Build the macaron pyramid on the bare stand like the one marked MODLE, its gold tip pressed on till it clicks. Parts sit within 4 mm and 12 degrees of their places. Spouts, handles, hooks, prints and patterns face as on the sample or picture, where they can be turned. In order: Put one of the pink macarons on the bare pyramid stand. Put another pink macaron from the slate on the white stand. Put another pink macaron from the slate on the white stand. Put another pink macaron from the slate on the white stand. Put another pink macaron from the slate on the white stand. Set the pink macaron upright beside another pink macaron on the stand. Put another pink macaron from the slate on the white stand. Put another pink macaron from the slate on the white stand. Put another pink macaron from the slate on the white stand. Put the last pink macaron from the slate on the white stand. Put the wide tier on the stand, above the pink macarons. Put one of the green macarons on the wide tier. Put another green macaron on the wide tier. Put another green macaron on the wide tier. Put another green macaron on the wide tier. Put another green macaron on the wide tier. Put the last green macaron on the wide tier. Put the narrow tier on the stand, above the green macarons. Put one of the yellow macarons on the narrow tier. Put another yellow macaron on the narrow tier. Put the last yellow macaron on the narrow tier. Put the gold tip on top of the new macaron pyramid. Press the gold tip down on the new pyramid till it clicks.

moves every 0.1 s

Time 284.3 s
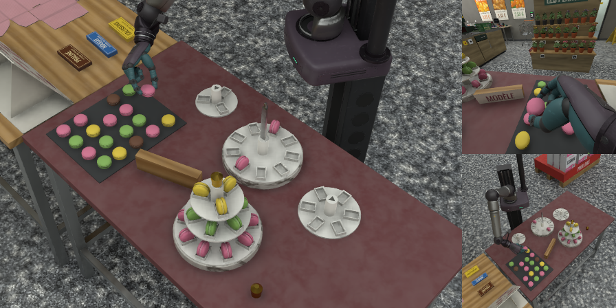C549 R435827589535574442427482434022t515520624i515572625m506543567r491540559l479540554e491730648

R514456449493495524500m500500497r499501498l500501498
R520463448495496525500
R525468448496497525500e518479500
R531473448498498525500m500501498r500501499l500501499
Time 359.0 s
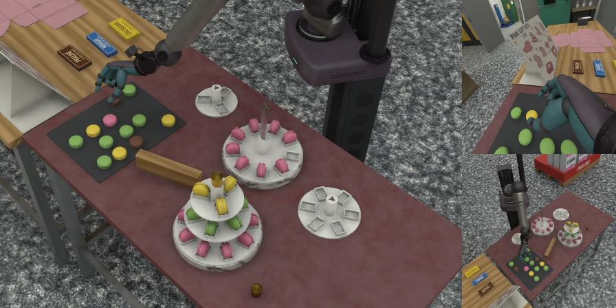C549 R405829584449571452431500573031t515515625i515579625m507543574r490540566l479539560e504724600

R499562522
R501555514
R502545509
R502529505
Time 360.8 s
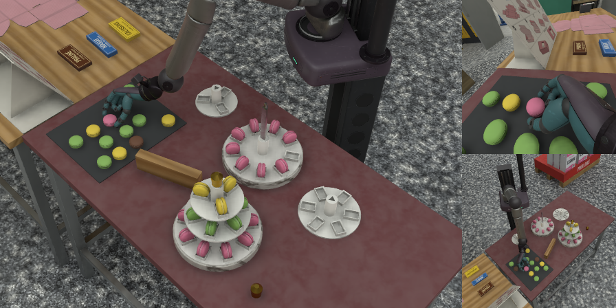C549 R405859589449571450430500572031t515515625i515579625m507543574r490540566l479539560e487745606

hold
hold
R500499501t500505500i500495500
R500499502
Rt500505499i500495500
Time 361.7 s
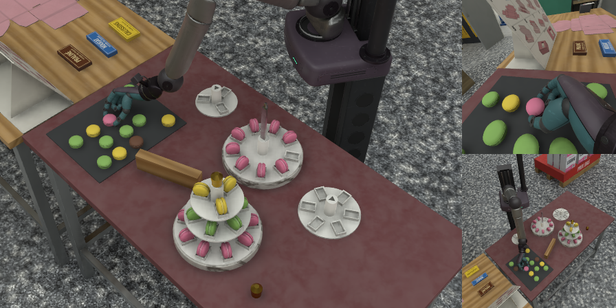C549 R404859590449571450430500572024t515519625i515572626m507543574r490540566l479539560e487745606

R501476496t501514497i502489497m500500497r500500497l501500497
R502460489502500500500m500500497
R504448480505499500500t501514497i501487497m500500497r500500497l501501497
R511442468510497500500t501513498m500500497r500500497
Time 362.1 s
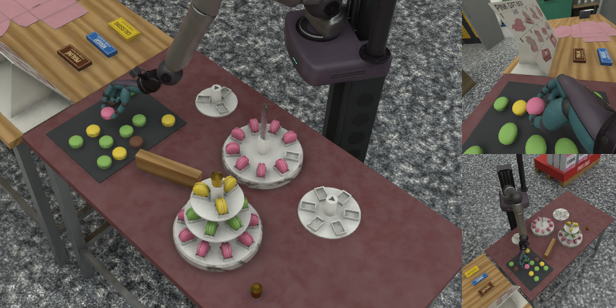C549 R405847586450572452430498571022t515521624i515572625m507544570r490540562l479540556e492737604

R518443459516496500500m500500497l500500498
R527449452521496500500m500500497r500500497l500500498
R535456449524496500500
R544464449525497499500m500500497r500501497l500501498
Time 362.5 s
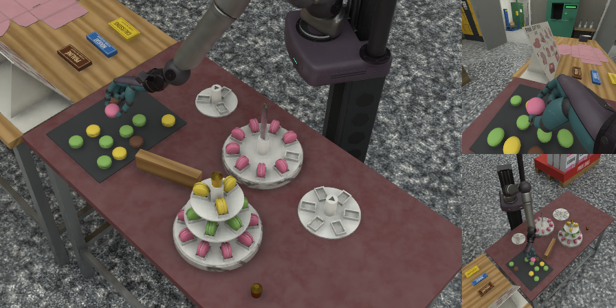C549 R414831571451581467427482566022t515521624i514572625m507544566r490540559l479540553e510727587

R550471451526498499500
R556477454526499498500
R561481456526499498500m500501498r499501499l500501499
R565485459525500497500
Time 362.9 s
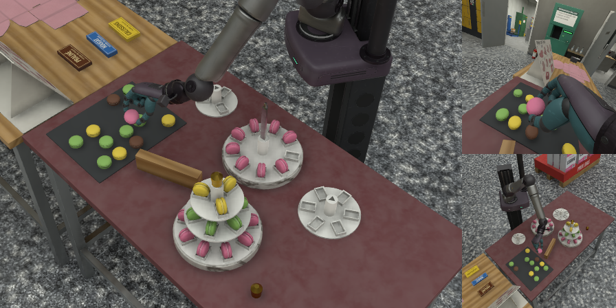C549 R431824558451587490426465557022t515521624i514572625m507544563r490542557l478541552e525722580

R568487461524501496500
R569490464523501495500r500501499l500501499
R570492466521502494500
R572494470520502493500
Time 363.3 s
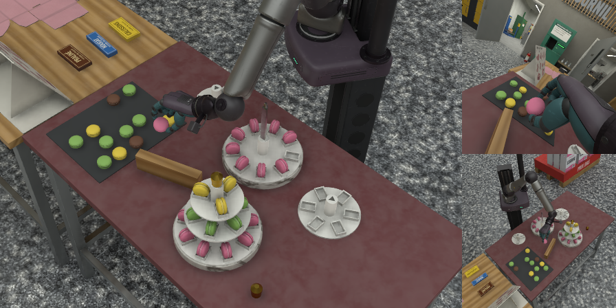C549 R453820547455589512425455548022t515521624i514572625m507545563r490543556l478542551e534721576

R573496472518502492500e524505485
R573498476517502490500e523505486
R573500478516502488500e521506487
R573501482515502486500
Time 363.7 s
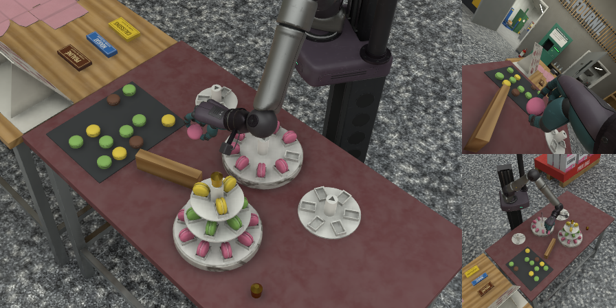C549 R477820540465589530421455541022t515521624i514572625m507545563r490543556l478542551e542722572

R574503485514502484500
R574505488514501483500
R574507491514501481500
R573509495513500479500e510507491
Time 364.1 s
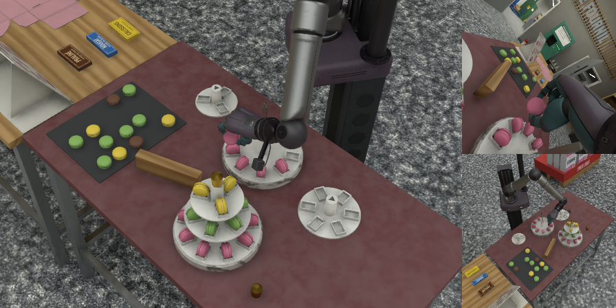C549 R501822537482587545414464535022t515521624i514572625m507545563r490543556l478542551e546723570

R571511499513500478500e508507492
R569515504513499477500e506508492
R565518508513498476500e503510492
R562523514512497476500e501511491
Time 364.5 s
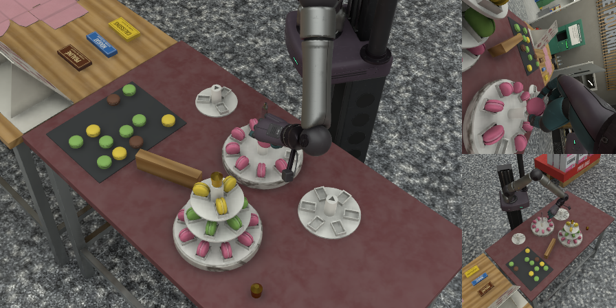C549 R524827539502582557406481530022t515521624i514572625m507545563r490543556l478542551e548726567

R558529519512496477500
R550536523510496480500
R539541525508497485500
R526541521505498490500
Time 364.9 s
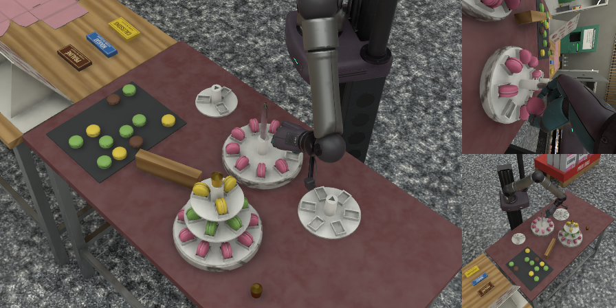C549 R539838547515573567403497525022t515521624i514572625m507545563r490543556l478542551e548730564

R515536516
R507524509
R503513505
R501505502500500500500t500513498i503487498
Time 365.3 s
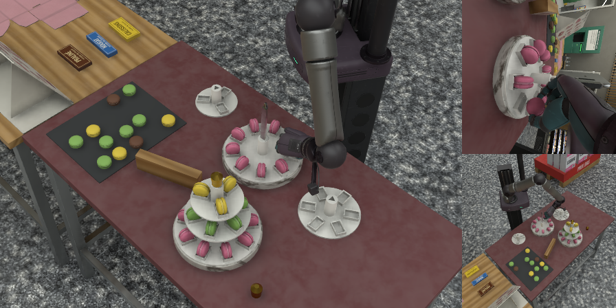C549 R542846550517571568403500524022t515521624i514572625m507545563r490543556l478542551e547735561

hold
hold
hold
R500505501e504504497
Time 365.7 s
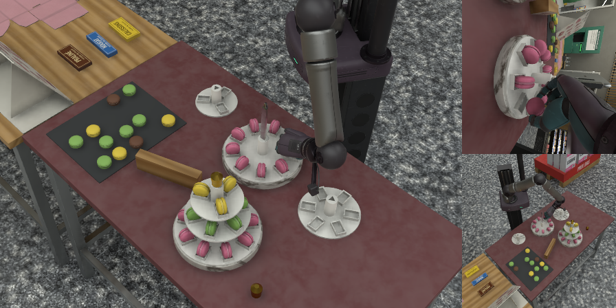C549 R542846550517571568403500524022t514521625i516572626m507545563r490543556l478542551e547736561

R500510500499501500500
R500513500
R500513500
R500509501
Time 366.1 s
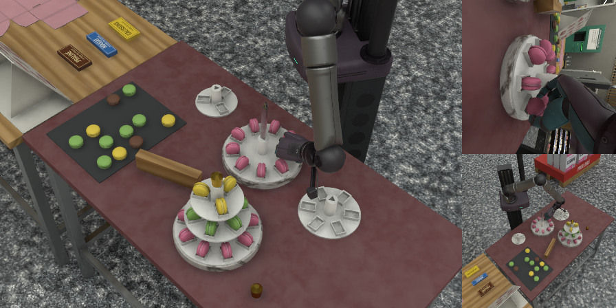C549 R542850549518571568403500525022t514521625i516572626m507545563r490543556l478542551e548738559

hold
Rt502514497i501487497
hold
hold
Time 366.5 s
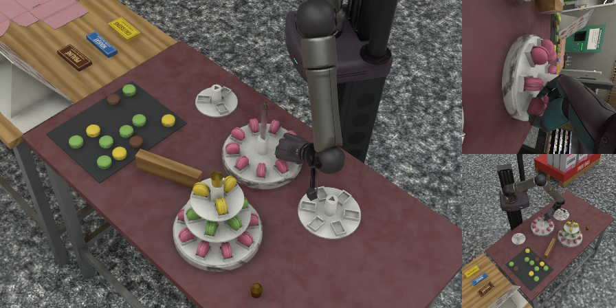C549 R542851549518571568403500525022t515521625i516572625m507545563r490543556l478542551e548739559

Rt500507499i500493499
R501498501t499500500i501500500
Rt499498500i500502500
R500496500t500496500i501504500
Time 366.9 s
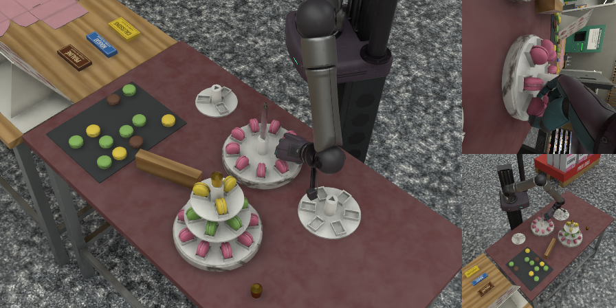C549 R542851549518571568403500525025t514519625i516574626m507545563r490543556l478542551e548739559

R499491496498500501500t500494500i500506500m500499503r500499502l500499501
R498485490495499502500m500499506r500497503l501498505
R500480487489498503500t500498500i499502500m500500506r500498506l500499503
R503478486483497505500m499500506r500499504l501498505
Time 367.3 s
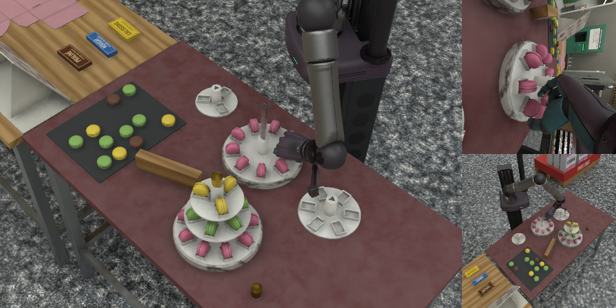C549 R541846546515576563403500524032t514514625i515579626m507544569r490540561l478541554e548736561

R506478486479497506500m499500505l500500503
R507480487476496506500t501500500m500500504r500500502
R509482487475496506500r500500502l500500502e517465523
R510485488475496506500r500500502e518468523
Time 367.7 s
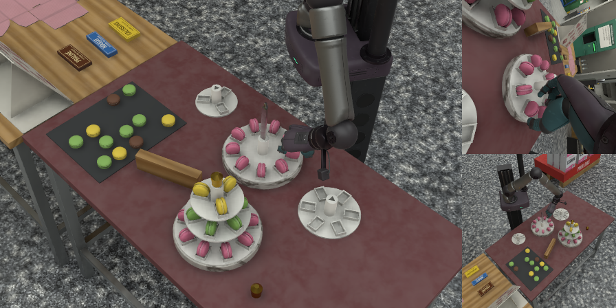C549 R543841541508591541402500520032t515514625i515579626m506544573r490540563l478540558e552724568

R511487488475496505500m500500501r500500502e519471522
R512488488474496505500r500500502
R512489487474496505500l501499501
R513491487474496505500
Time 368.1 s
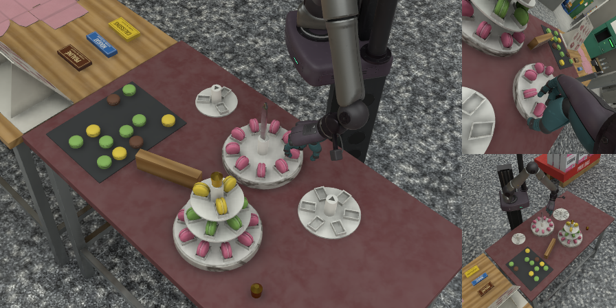C549 R547838535502599514401500515032t515514625i515579626m506544574r490540566l479539559e557715575

R513492486474496504500
R514493486474496504500
R515494485474496503500
R516495484474496503500
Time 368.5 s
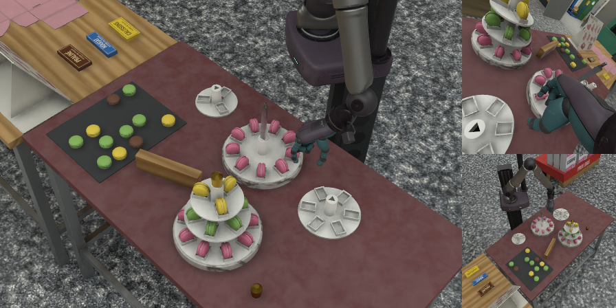C549 R551836530499599489401500511032t515514625i515579626m506544574r490540566l479539560e563711580

R517496482474496503500
R518498480474496503500
R520500477474496503500
R524503473475496502500e533513491
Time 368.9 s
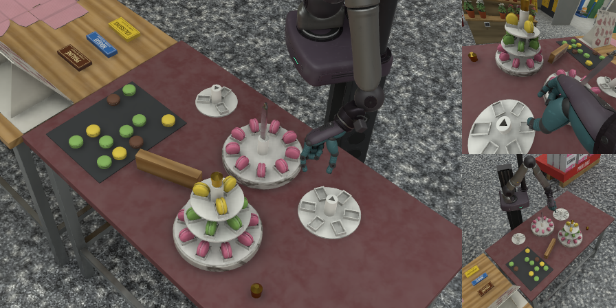C549 R557835521497591459400500506032t515514625i515579626m506544574r490540566l479539560e571710581

R528509466480497501500e531521483
R530515462487498501500e526527477
R524521468e519529475
R515524480497500500500
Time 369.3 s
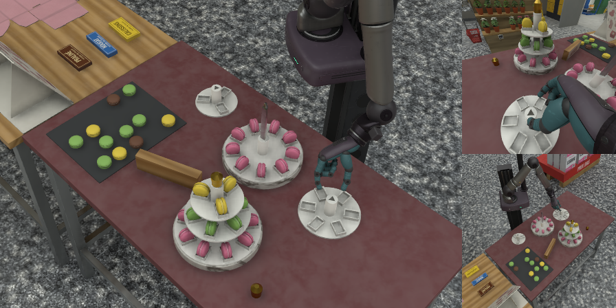C549 R566840510498584446400500504032t515514625i515579626m506544574r490540566l479539560e580718575

R507519491
hold
hold
hold
